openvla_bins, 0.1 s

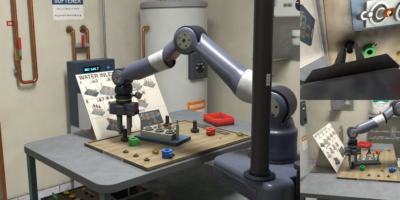R -102 127 1726, 2 98 19, 90 6 -43, 28. Base. Camera 501, -2 -98 -19

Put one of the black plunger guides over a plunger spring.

128 128 128 129 128 129 66 128 128 128
